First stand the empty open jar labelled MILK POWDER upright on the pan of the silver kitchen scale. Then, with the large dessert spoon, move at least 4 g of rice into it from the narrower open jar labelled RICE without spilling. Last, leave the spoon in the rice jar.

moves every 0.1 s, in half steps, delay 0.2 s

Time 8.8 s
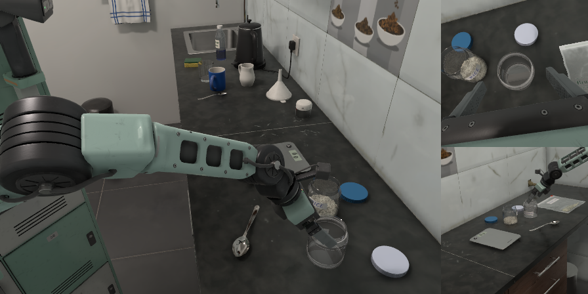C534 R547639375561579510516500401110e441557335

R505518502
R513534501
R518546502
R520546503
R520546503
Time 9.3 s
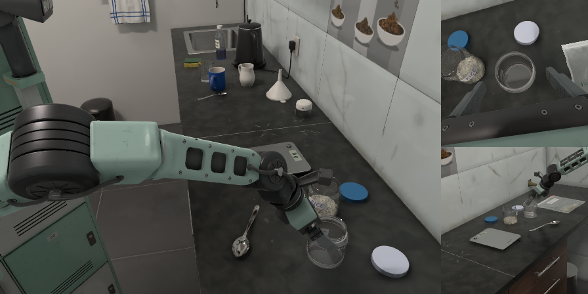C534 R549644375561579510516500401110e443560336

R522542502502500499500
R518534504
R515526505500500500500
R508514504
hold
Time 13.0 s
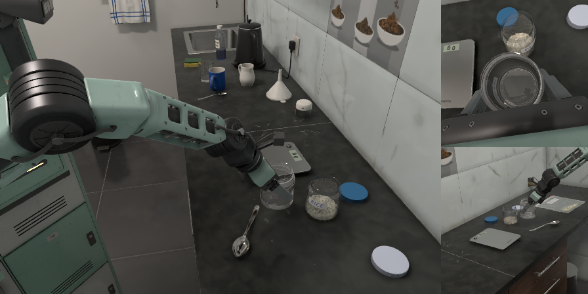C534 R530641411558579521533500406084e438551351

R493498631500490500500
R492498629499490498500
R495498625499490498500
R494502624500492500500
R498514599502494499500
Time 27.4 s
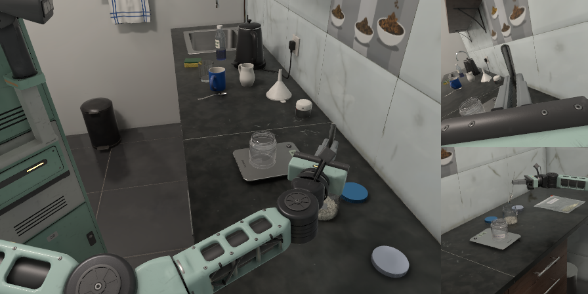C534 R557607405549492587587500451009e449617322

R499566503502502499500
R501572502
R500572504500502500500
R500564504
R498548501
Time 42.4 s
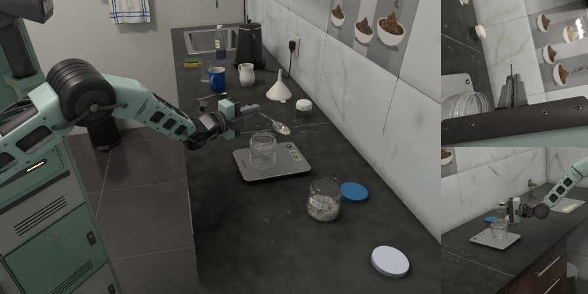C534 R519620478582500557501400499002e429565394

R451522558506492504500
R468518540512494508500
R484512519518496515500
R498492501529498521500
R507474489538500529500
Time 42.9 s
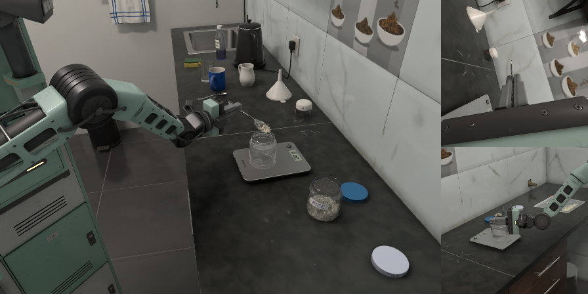C534 R509625490578500562507401492002e427569399

R515458477545500535500
R521450471549500540500
R527446462551500541500
R531452457552500538500e531488429
R537454450552500538500
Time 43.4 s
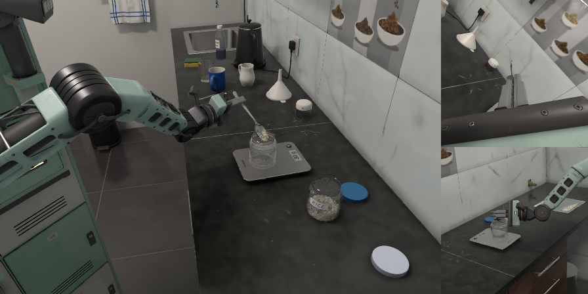C534 R513617485578501562536418456002e432567390

R540462447551500539500
R540468447550498537500
R538476448547500534500
R533484456536500527500
R521492471524500519500
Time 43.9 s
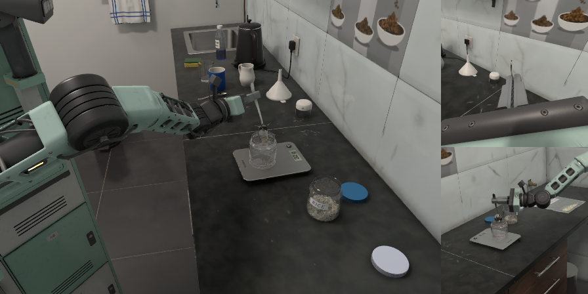C534 R524606471578500562559468426002e442566369

R512498485512500510500
R502498495505500502500
R498498501
hold
hold
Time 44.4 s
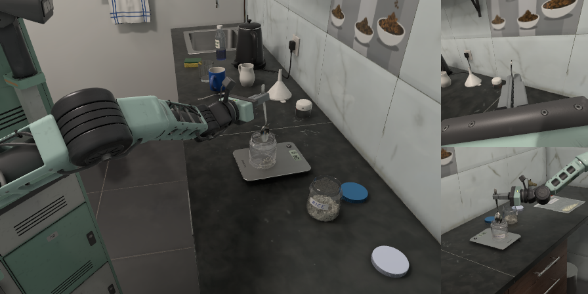C534 R528605467578500562561482423002e444567364

hold
hold
R493474505497500497500
R493450509492500495500
R501442504483500494500
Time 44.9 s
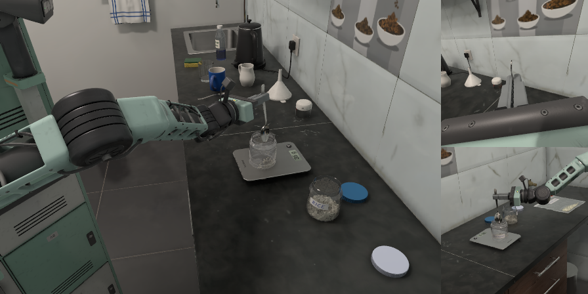C534 R528605467578500562561482423002e444567364

R518456491475498494500
R539482473464498496500
R554508457456498497500
R564524449454498498500
R564530447454498498500
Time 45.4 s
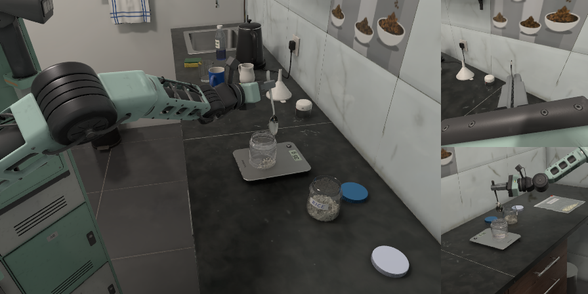C534 R533596464578510562561462430002e439558366

R564534442452498498500
R561536441454498498500
R555540441459498498500
R550546445463498499500
R539540456473500497500
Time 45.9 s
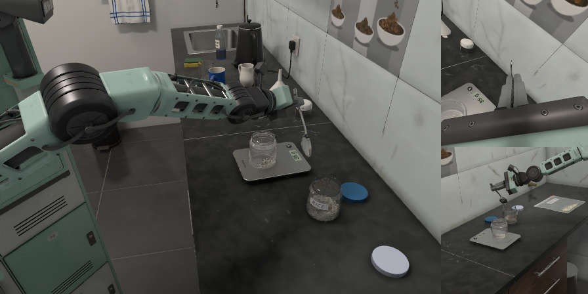C534 R550605449577533555561436453002e438559370

R526536467482500498500
R512518485
R502504495
hold
hold
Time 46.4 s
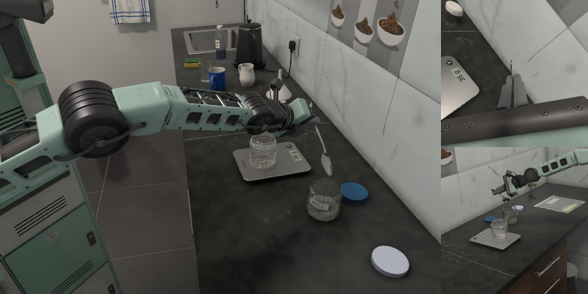C534 R558614441577541549560428466002e442567371

R500498487514506493500
R500498472529512485500
R498500460538516482500e521508430
R496500461542516480500e523522430
R494506455542516480500e525536433
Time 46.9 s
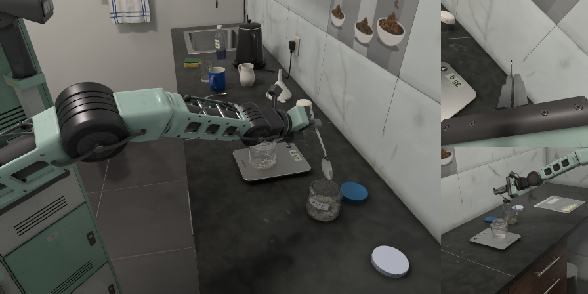C534 R559614437582529549553430453002e443566367

R492510456540514481500e522544445
R494530462531512486500
R499546475519506493500
R500548487508502497500
R500538494
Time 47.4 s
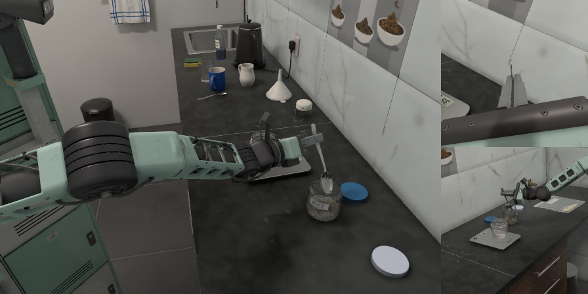C534 R558619427590502543537444426002e448575352

R500532500497500497500
R500532500495500498500
R498528501493500498500
R497526499493500498500
R498514501
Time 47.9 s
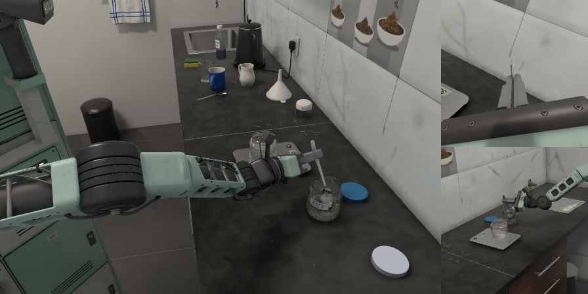C534 R558629425590500543535443426002e451584352

hold
hold
hold
hold
hold
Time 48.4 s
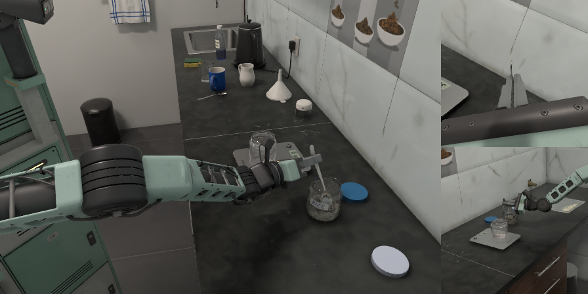C534 R558632425590500543535441427002e451586352

hold
hold
hold
hold
hold
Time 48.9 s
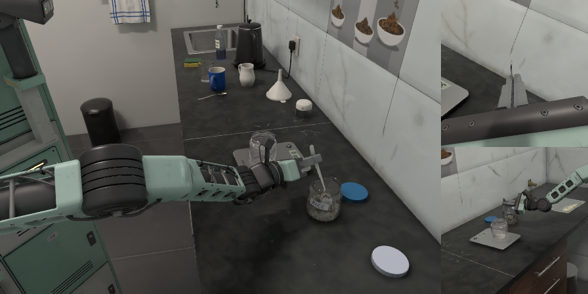C534 R558632425590500543535441427002e451586352

hold
hold
hold
hold
hold
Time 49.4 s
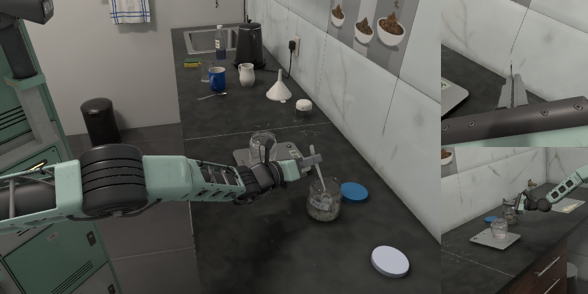C534 R558632425590500543535441427002e451586352

hold
hold
hold
hold
hold
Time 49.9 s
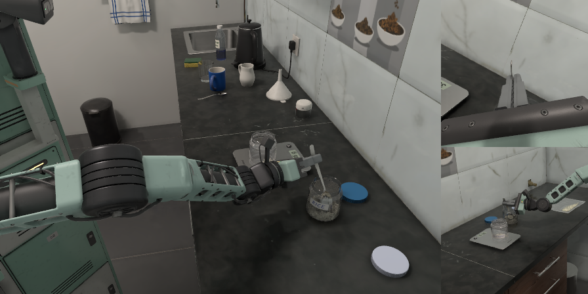C534 R558632425590500543535441427002e451586352

hold
hold
hold
hold
hold
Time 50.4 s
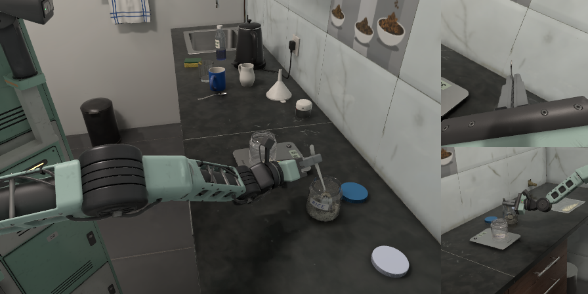C534 R558632425590500543535441427002e451586352

hold
hold
hold
hold
hold
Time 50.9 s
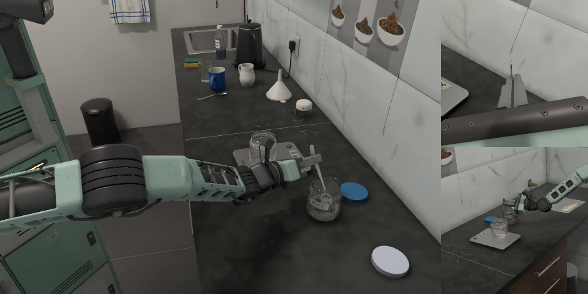C534 R558632425590500543535441427002e451586352

hold
hold
hold
hold
hold
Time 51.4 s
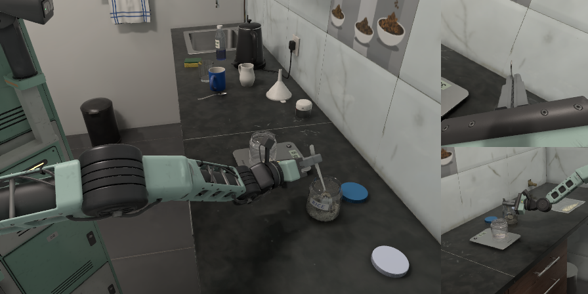C534 R558632425590500543535441427002e451586352

hold
hold
hold
hold
hold
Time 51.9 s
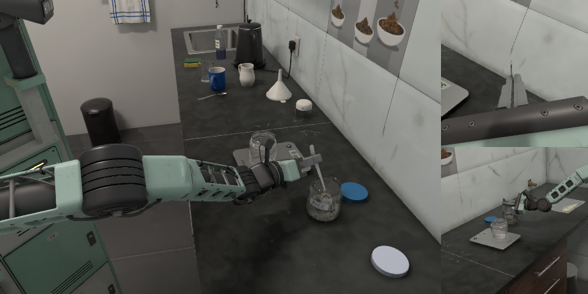C534 R558632425590500543535441427002e451586352

hold
hold
hold
hold
hold
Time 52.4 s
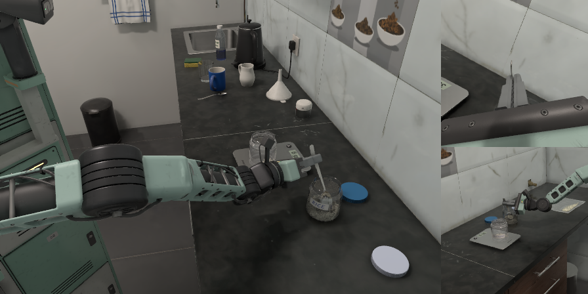C534 R558632425590500543535441427002e451586352

hold
hold
hold
hold
R498498501500500500540
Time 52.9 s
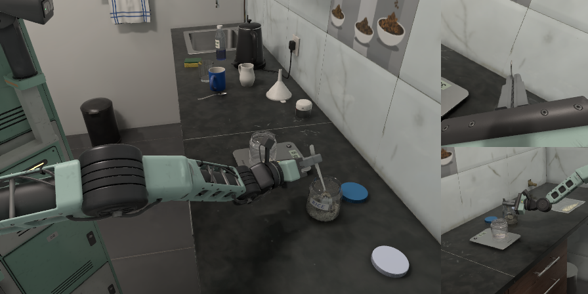C534 R558632425590500543535441427002e451586352

R498498501500500500540
R498498501499500498540
R498498501499500498540
R498498501500500500540
R498498501500500500522
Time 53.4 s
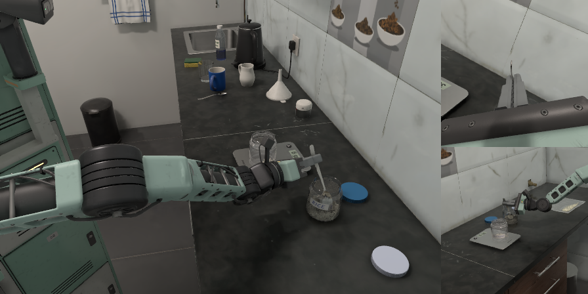C534 R558632425590500543535441427007e451586352

hold
hold
R493498498
R472494489
R452490479501500502505
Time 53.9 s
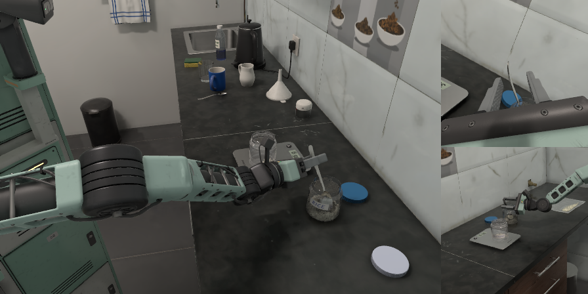C534 R558632425590500543535441427044e451586352

R436486470500502506500
R431484470497502516516e480424458
R443480472495504534500
R453476477495506549517
R455472482493506556500
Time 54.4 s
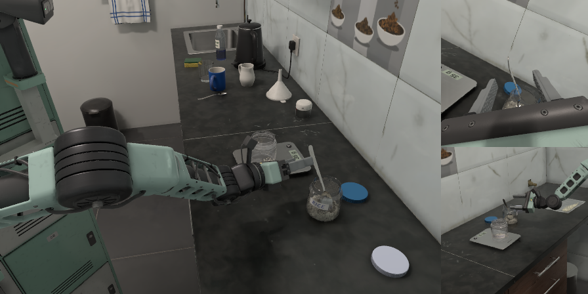C534 R544629417590512541541444428065e447569343

R455476482491506557517
R458478484492506552500
R461478487494506547500
R465480487496506540511
R471478491497506533500
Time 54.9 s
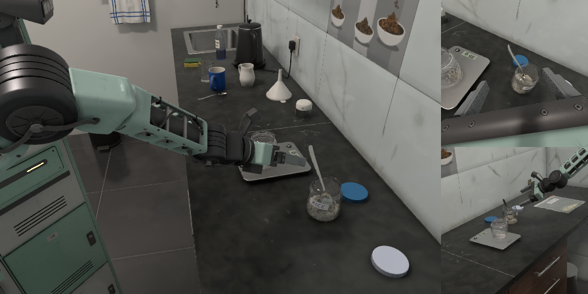C534 R533624412576555534559463428099e431542354

R476480492496504529500
R483484494496504518500
hold
R498500494499502503500
hold
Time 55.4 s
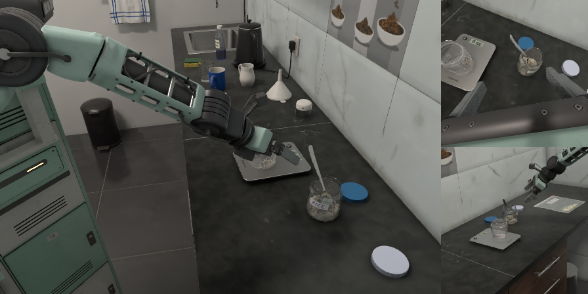C534 R528619411564570531563474427110e420536372

hold
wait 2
R498500501
hold
R500500500
hold
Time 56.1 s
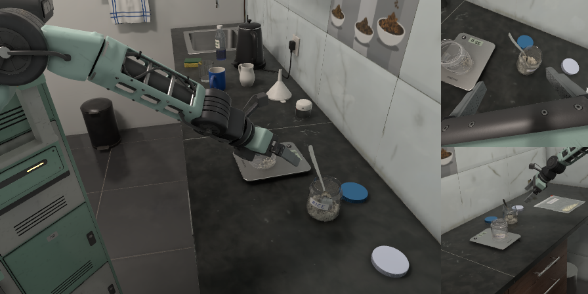C534 R528620410564571530563475427110e419536373

hold
hold
hold
hold
hold
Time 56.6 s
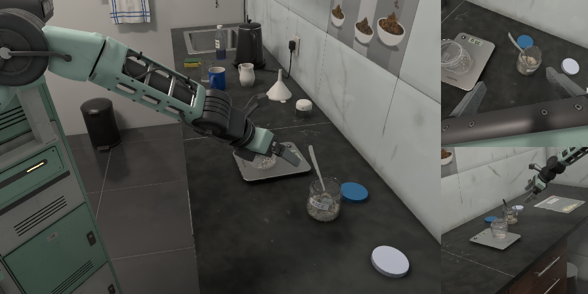C534 R528620410564571530563475427110e419536373

hold
hold
hold
hold
hold
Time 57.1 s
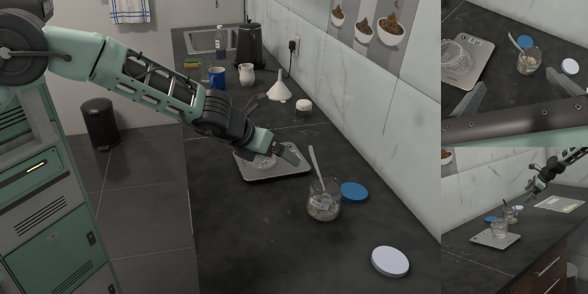C534 R528620410564571530563475427110e419536373

done
